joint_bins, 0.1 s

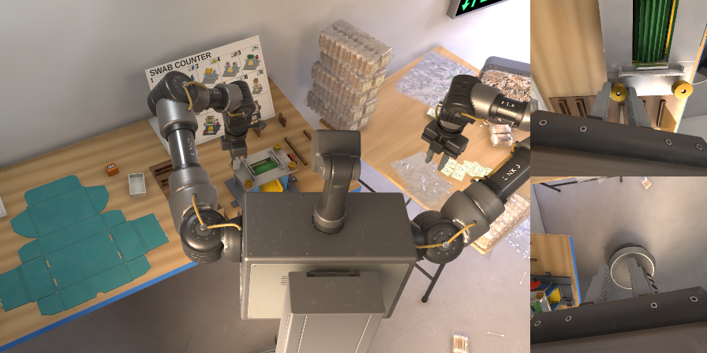R joints 140 53 -127 127 -77 25 22, 410 -371 311, 0 0 -100, -70 -71 0, 29. L joints 105 17 -128 90 -57 14 -95, 567 185 126, 0 0 -100, -98 -20 0, 24. Torso joints 740. Base. Camera -680 213 1557, 64 -6 -77, -4 -100 5

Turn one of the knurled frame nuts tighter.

128 128 128 128 128 128 128 67 128 128 128 128 128 128 128 42 128 128 128 128
